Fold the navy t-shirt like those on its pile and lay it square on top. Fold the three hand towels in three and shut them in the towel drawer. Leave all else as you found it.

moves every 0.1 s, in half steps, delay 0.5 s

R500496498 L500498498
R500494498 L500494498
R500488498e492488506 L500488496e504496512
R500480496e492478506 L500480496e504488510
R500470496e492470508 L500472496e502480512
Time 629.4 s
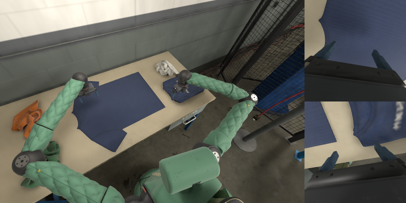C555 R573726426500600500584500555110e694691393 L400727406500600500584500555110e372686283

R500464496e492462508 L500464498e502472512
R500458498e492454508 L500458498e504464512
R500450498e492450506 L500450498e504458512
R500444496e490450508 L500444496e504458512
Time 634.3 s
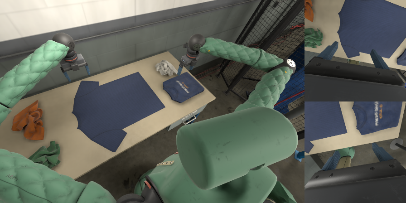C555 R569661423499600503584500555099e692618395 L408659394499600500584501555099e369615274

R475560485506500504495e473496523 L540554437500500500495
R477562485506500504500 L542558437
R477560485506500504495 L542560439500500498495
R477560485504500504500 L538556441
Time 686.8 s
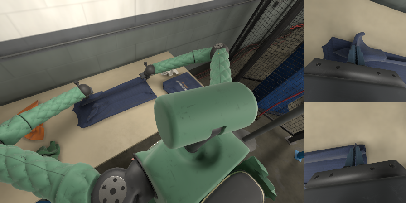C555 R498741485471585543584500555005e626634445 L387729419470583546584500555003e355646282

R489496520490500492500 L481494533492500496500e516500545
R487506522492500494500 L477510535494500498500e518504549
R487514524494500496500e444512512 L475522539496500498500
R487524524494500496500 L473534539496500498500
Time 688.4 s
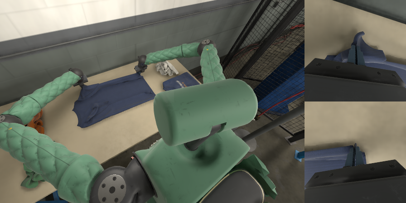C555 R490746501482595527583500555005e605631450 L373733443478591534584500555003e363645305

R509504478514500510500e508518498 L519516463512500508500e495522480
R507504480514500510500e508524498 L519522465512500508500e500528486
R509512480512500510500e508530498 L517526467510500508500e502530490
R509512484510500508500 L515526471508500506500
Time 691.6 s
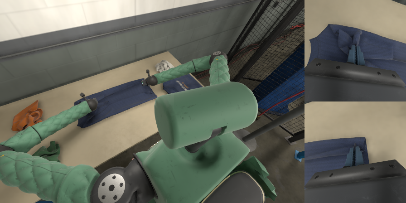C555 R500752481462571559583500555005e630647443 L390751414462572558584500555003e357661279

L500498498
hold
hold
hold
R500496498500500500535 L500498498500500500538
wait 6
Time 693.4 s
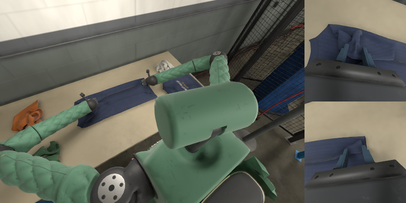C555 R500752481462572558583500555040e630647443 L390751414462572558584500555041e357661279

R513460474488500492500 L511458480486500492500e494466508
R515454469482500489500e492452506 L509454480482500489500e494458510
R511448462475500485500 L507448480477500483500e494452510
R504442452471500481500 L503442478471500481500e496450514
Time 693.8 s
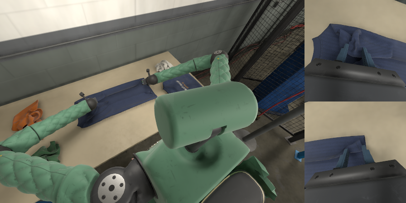C555 R501749480464574556584500555040e631645443 L391748412463574556584500555041e356660278

R496438440469500479500 L497438476469500479500e499450516
R488432432469500477500 L495436476469500479500e498454512
R481430423469500477500 L491434474469498479500e500460514
R475426415469500479500 L489430472469500479500e500460512
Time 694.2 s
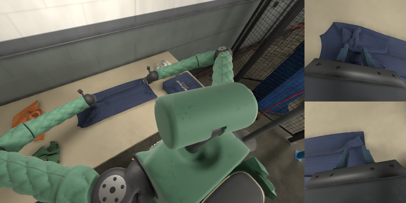C555 R504741474469582547584500555040e633637443 L393740408469582547584500555041e354653277

R473424413469500481500 L487426474469500481500
R473428417473500483500 L487432478473500483500
R475436425477500485500 L489440482477500485500
R480450441482500487500 L489452484482500489500
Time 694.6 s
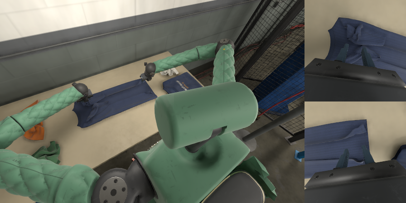C555 R503728462482594528584500555040e629625444 L393727403482594528584500555041e353641277

R487466458486500490500 L494466488488500492500
R493478474 L496480494492500496500
R498488486496500498500 L500488498
hold
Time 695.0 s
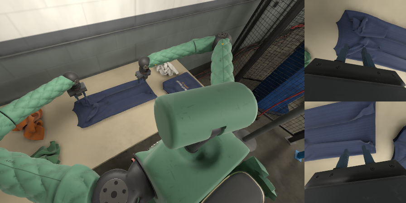C555 R497713444495599509584500555040e621616446 L390713399495600508584500555041e353633277

L502496498
hold
hold
hold
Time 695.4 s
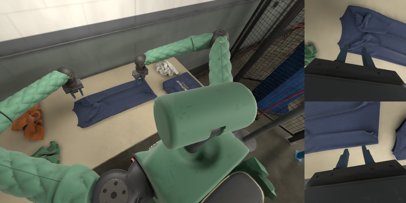C555 R495707437500600501584500555040e615612447 L389707397500600500584500555041e353630277

hold
L502498500
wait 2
R502496498 L502496498
hold
L504496500
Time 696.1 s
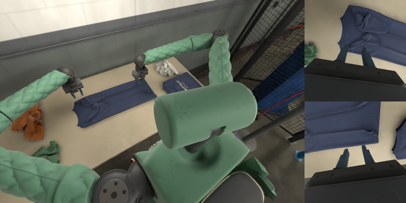C555 R494707437500600500584500555040e614612447 L389707397500600500584500555041e353630277

R504498498 L508498504
R510498500 L518498511
R518500499 L529498521e509504544
R524500499 L539496533500500500497e516498557
R530502499500502500500 L549496542500502500497
R536504501500502500497 L562500552
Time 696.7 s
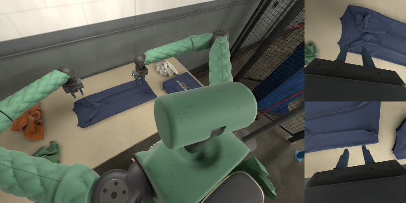C555 R495707437500600500584500555040e615612447 L389707397500600500584500555041e353630277

R540506499 L574502562
R542508499e524504493 L578504567e537510597
R542510499502502500500 L582504569502502500500e541508601
R542512501 L580506567e547512598
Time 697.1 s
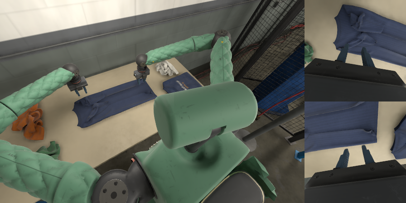C555 R498708437500600500584500555040e618613446 L395707403500600500584500555038e354629284

R542514499500502500500 L582508567500502500497e551518600
R540516499500502500497 L580510567e553518594
R536518497 L578512563502502500500e557522590
R532516497 L578510563e559526586
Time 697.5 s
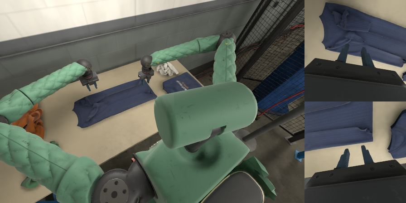C555 R506710437500600500584500554037e625614444 L411708417500600500584500554038e360631300

R528516499500502500500 L574512562502502500500e561522582
R528522497 L576520559e567528584
R526518499 L574514560e569524580
R522518499500502500497 L574514558502502500496e571524576
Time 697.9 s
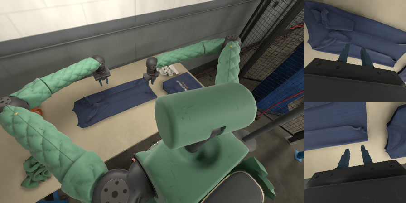C555 R514713437500600500585500553034e634616442 L426710430500600499585501553035e369632319

R520522499 L572518556e572526572
R518522497 L574518556e576526569
R514522498 L570516554500502500500e580528567
R510522500 L570518552e582530563
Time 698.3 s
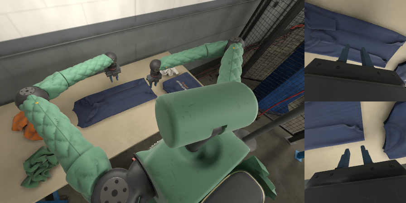C555 R521718438500600500586500552034e640618440 L443714444500600500585500552035e381635336

R510526500502502500500 L570526550e584532559
R510528500 L570532550e590538559
R510530500 L568534550502500500500e592538555
R508532500 L566538548e596540553
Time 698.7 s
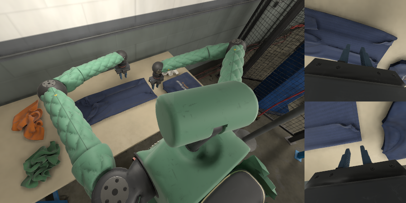C555 R526723438500600500586500551031e643620438 L461719459500600500586500551031e395638350

R506534498 L564544546e598546545
R506536500500500500497 L562548544502502500497e604546544
R504538498 L559548540e605546540
R504534498 L553544536e603546535
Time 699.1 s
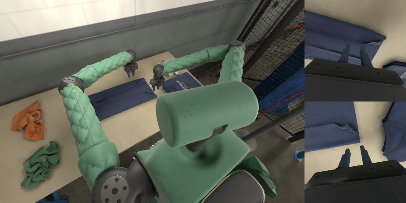C555 R528730439500600500586500550031e644623438 L476725470500600499586500551031e411643361

R502528498 L545538530e597542529
R500524498 L535534523e587538521
R500520496 L527526517e577532515
R500512496 L520518511e569526514
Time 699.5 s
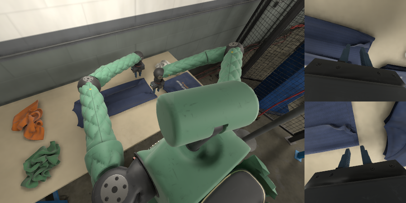C555 R530738439500600500587500550028e643626439 L490736481500600499587500550028e428650370

R500506496 L512510506
R500502498 L508502502
hold
hold
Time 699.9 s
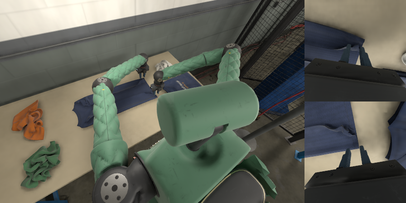C555 R530745440500600500587500550028e641629440 L499744488500600500587500550028e444657375

hold
R498504496 L498504496
R496514496 L496512496500500500503
R492522494 L494522496
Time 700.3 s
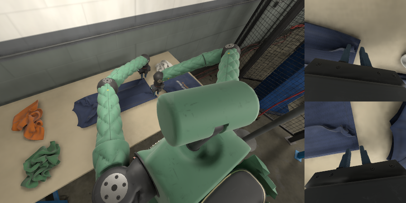C555 R531747439500600500587500550028e640630440 L502747489500600500587500550028e450659377

R490526496500502500503 L494524496
R492524496 L494522494
R496518494 L494514494
R498506496502500500497 L496506494
hold
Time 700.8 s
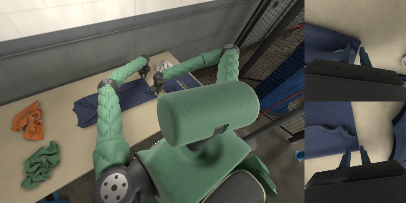C555 R530749439500600500587500550028e640630440 L501749490500600500587500550028e450660377

hold
hold
hold
hold
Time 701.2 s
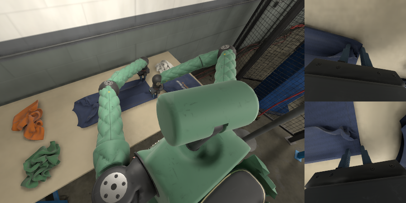C555 R529754439500600500587500549031e636633442 L500754489500600500587500550030e451663376

R500498496
R500500496500500500503 L500498496
R500502496 L500500496
R498502498 L500502496
R498502498 L500502496
R500504498500500500497 L500502496
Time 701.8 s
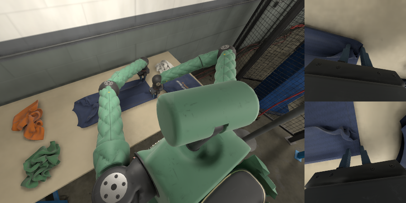C555 R529754439500600501587500549028e636633442 L500754489500600500587500550030e451663376

R500504496500500500494 L500502496502500500494
L500502496
R500502498 L500502498
hold
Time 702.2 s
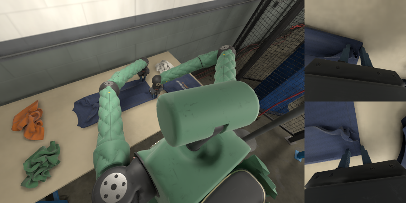C555 R528755439500600501587500549031e636634442 L500755489500600500587500550031e452664376

hold
hold
R500502498500500500496 L500502496500500498496
hold
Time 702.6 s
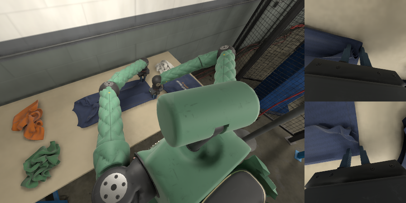C555 R528756439500600501587500549025e636634442 L500756489500600501587500550025e452664376

hold
hold
hold
L500500496
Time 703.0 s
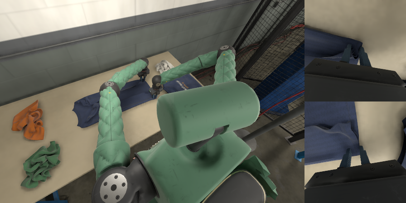C555 R528756439500600500587500549025e636634442 L500756489500600500587500550021e452665376

R500502496500500500495 L500500496500500500495
hold
hold
hold
hold
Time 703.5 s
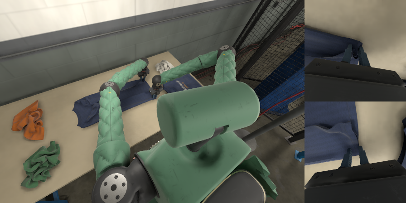C555 R528756439500600500587500549022e636634442 L500756489500600500587500550021e452665376

hold
R500502498500498500495 L500502496502500500496
hold
hold
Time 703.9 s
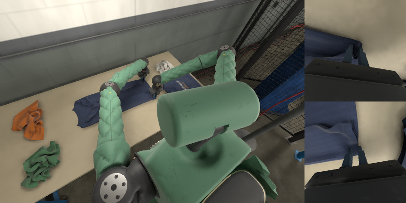C555 R528756439500600501587500549017e636634442 L500756489500600500587500550017e452665376

L502500498
hold
R500496498 L500496496
hold
hold
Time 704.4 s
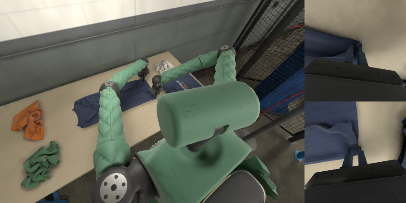C555 R529756439500600501587500550013e636634442 L500756489500600500587500549013e452665376

hold
hold
hold
R500500496
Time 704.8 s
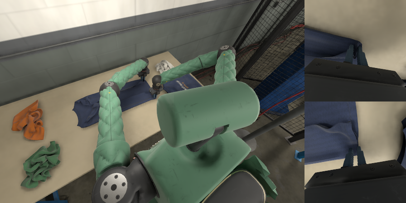C555 R529756439500600500586500550012e636634442 L500756489500600500587500549013e452665376

L500500496
R500502498
R500502498500500500488 L500500496500500500487
hold
L500502496
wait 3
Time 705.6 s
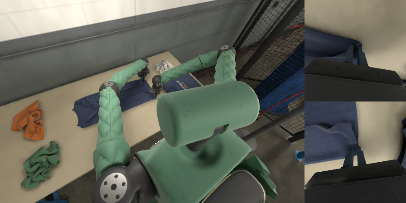C555 R529756439500600501587500550012e636634442 L500756489500600500587500550013e452665376

R498502498
hold
R500502496
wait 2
R500500498500500500510 L500500496500500500510
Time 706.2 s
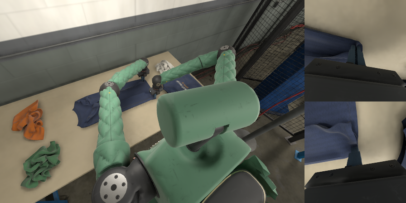C555 R529756439500600501587500550000e636634442 L500756489500600500587500549003e452665376

R500496498 L500498496500500500514
R500490496 L500494496
R500484496500500500518 L498488496502500500515
R496480496 L496480494
R494478494500500500517 L494474492500500500513
R492482492 L492474490
R490490492 L494482490
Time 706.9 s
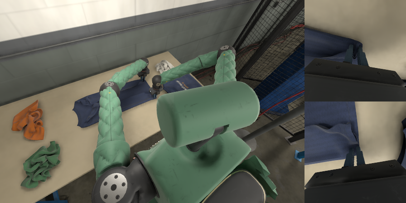C555 R529756439500600501587500550009e636634442 L500756489500600500587500549014e452665376

R492504494 L494500494
R494516498 L498514496
R498518498 L500518496
R500512498 L500512496
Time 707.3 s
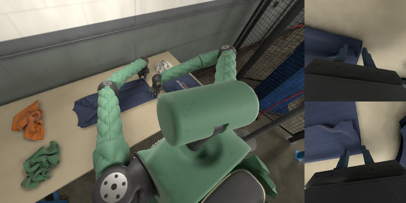C555 R528752439500600500587500550045e637633442 L499753489500600500587500549045e449663376

hold
R500500496 L500498496
hold
hold
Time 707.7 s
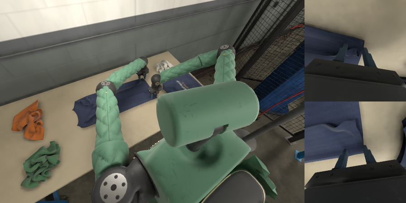C555 R526753438500600500587500550045e635634442 L498752488500600500587500549045e448663375

hold
hold
L498496496
L498496494
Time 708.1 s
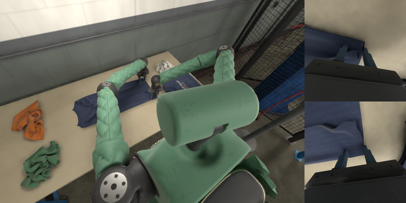C555 R526755438500600500587500550045e634635442 L498755488500600500587500549045e449664375

hold
hold
hold
hold
hold
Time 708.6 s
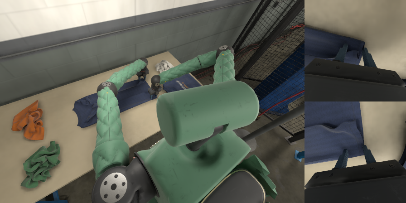C555 R526755438500600500587500550045e634635442 L498755488500600500587500549045e449665375

R500500498 L500500496
R500502498 L500504496
L500504496
R500502498 L500504498
hold
R500504498
L498504496
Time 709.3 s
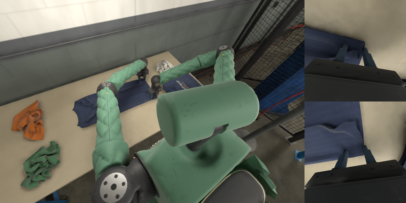C555 R526756438500600500587500550045e634635442 L498756488500600500587500549045e449665375

hold
hold
hold
hold
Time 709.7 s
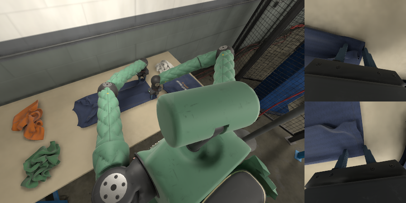C555 R526756438500600500587500550045e634635443 L498756488500600500587500549045e450665375

R500504498500500500495 L500504496500500500494
hold
L498502496
R500502498
hold
R500504496
R500504496502500500495 L498504496502500498496
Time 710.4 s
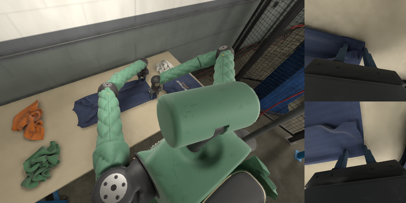C555 R526756438500600500587500550045e634635443 L498756488499600500587501549044e450665375

hold
L498502496
hold
R500502498500500500495 L500502498500500500495
hold
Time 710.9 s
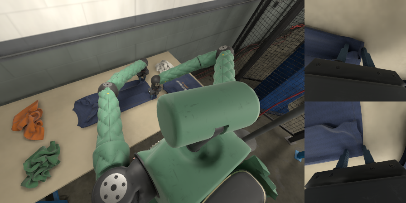C555 R526756438500600500587500550040e634635443 L498756488499600500587501549040e450665375

L500504496
R500504496
R500504496500500500495 L498502496500500498495
hold
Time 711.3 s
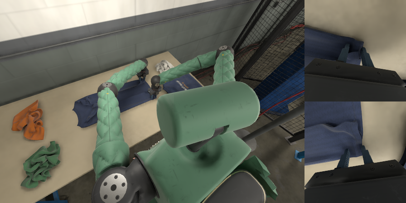C555 R526756438500600501587500550036e634635443 L498756488500600500587500549036e449665375

R502504498
L500504496502500500500
R502504498500500498495 L500504496502500500495
hold
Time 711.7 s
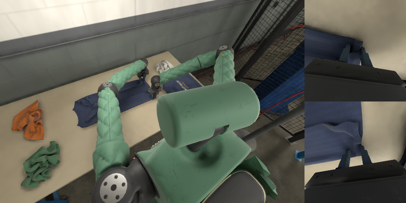C555 R526756438500600501587500550031e634635443 L498756488499600500587501549031e450665375

R500504496500500500500
hold
R502504498500500500495 L500502498500500498495
hold
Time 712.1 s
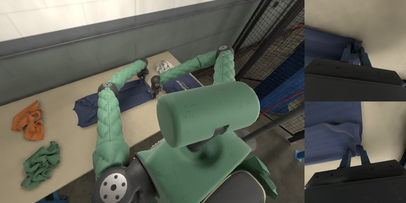C555 R526756438499600501586500550026e634635443 L498756488500600500587500549026e450666375

L498504496
hold
R500504496500500500495 L498502496502500500495
hold
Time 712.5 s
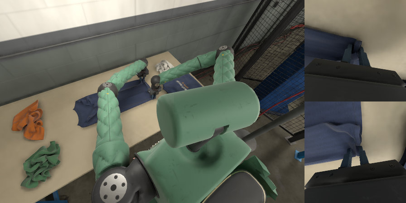C555 R526756438500600501586500550021e634635443 L498756488499600500587500549022e450666375

hold
L500504498
R502504496500500498494 L500504498500500500493
R502504496500500498494 L500502496500500500493
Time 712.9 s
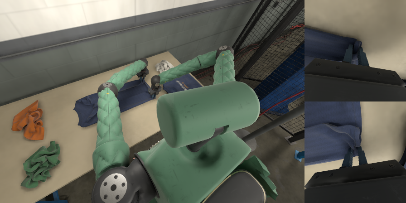C555 R526756438500600501586500550017e634635443 L498756488500600500587500549017e450666375

L498502496
hold
hold
L498504496
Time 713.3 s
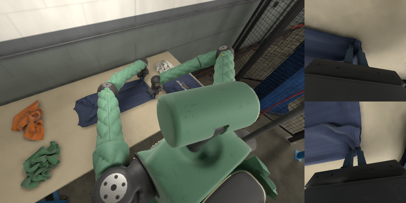C555 R526756438499600501586500550013e634635443 L498756488500600500587500549013e449666375

hold
hold
L498502496
hold
L498504496
hold
hold
hold
hold
L498502496
hold
L498504496
hold
hold
hold
L498502496
R502506498
hold
R502504496 L498504496
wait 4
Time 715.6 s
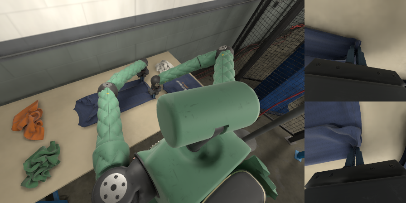C555 R526756438500600501586499550005e634635443 L498756488499600500587500549008e450666375

L498502496
hold
hold
L498504496
hold
L498502496
hold
hold
L498504496
hold
hold
L498502496
hold
L498504496
hold
hold
hold
L498502496
hold
hold
L498504496
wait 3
L498502496
hold
hold
R500502496 L496500494
R496498494 L492498494
R492494490 L488492490500498498500
R486486488 L484484489
R480478487502500498500 L479476485502500496500
R475470483502500496500 L475470483
